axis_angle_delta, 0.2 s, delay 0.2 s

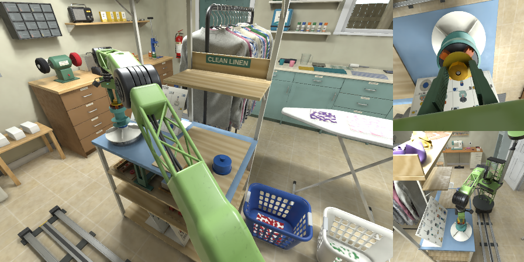R 1055 325 250, 0 -1 -100, 64 77 -1, 39. Base. Head -17 33. Camera 26 169 667, 80 -25 -55, -29 -96 0

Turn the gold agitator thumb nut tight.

position: 0.0 0.0 0.1; rotation: 0.00 0.00 1.00 26.8; gripper: 0.0
base: 0.0 0.0 0.0
